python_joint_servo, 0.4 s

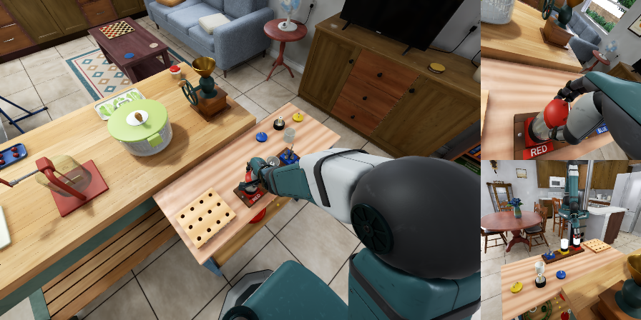R joints -66 27 126 -12 18, 246 473 134, -14 13 -98, 62 79 1, 44, tips 6 17 123, 25 74 125, 6 79 124. Torso joints 726. Base. Head 50 57. Camera -15 226 805, 35 42 -84, 77 -64 0
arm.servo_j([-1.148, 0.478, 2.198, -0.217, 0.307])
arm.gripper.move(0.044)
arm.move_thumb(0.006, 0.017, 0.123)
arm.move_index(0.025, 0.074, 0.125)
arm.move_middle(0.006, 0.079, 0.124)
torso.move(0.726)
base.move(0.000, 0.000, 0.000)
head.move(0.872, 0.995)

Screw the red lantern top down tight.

arm.servo_j([-1.149, 0.483, 2.206, -0.236, 0.337])
arm.gripper.move(0.030)
arm.move_thumb(0.026, 0.067, 0.102)
arm.move_index(0.021, 0.051, 0.118)
arm.move_middle(0.005, 0.050, 0.115)
